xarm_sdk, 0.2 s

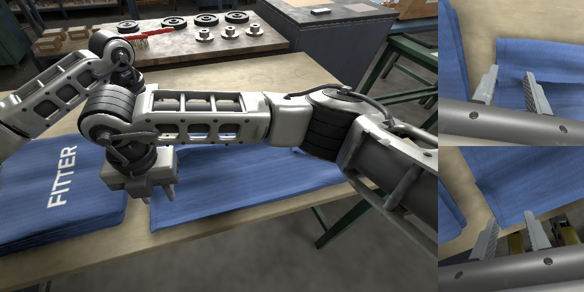R 317 121 880, 1 -6 -100, 9 -99 6, 38. L 500 179 880, 2 -8 -100, 13 -99 8, 37. Base. Head 0 49. Camera 118 0 1257, 66 0 -75, 0 -100 0
right.set_servo_cartesian([316.8, 120.7, 879.9, 176.7, -0.3, 5.5])
right.set_gripper_position(296)
left.set_servo_cartesian([499.6, 178.6, 879.8, 175.6, -0.7, 7.4])
left.set_gripper_position(287)
base.move(0.0, 0.0, 0.0)
head.move(0.0, 48.7)

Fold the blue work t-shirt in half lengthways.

right.set_servo_cartesian([311.1, 127.7, 872.5, 175.7, -0.2, 9.3])
left.set_servo_cartesian([495.5, 182.6, 871.6, 174.9, -0.3, 10.3])
